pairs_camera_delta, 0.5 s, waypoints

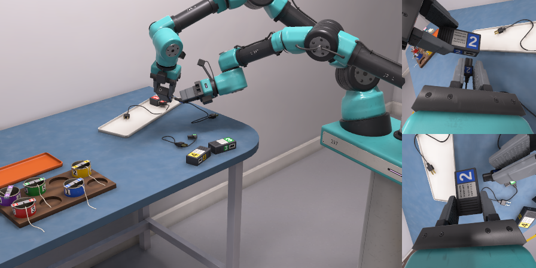R -130 -159 2040, -11 74 67, 94 30 -18, 45. L -60 -135 2083, -95 29 4, 10 20 97, 20. Camera 875, 0 -91 -41

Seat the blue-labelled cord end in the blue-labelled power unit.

R: position x=+0 y=+0 z=+0 grip=-10 | L: position x=-4 y=+0 z=-1 rotation rx=-0.6 ry=+0.8 rz=-0.4 grip=-20
